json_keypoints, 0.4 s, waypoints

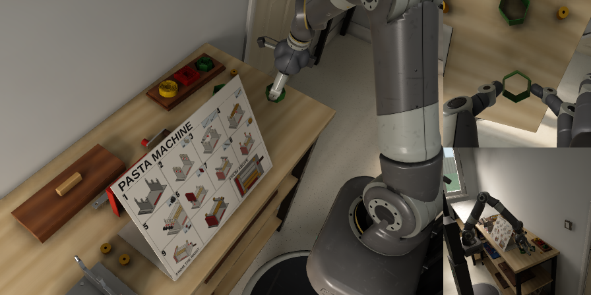R 454 -336 103, 16 -1 -99, 18 -98 4, 49, tips 0 -38 176, 30 116 164, 0 34 178, -30 115 166. Base. Camera 199 518 915, 27 -55 -79, -86 -50 5
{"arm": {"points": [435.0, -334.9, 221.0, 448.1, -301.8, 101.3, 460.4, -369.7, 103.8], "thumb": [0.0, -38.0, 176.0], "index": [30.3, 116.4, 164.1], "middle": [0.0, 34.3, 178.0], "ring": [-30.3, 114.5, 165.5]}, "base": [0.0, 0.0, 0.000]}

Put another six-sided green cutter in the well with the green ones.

{"arm": {"points": [591.5, -348.2, 231.9, 616.7, -332.0, 112.6, 600.1, -383.5, 114.4], "thumb": [0.0, -36.0, 175.8], "index": [30.3, 119.9, 161.0], "middle": [0.0, 31.0, 177.4], "ring": [-30.3, 119.6, 160.8]}, "base": [0.1, 0.0, -0.001]}
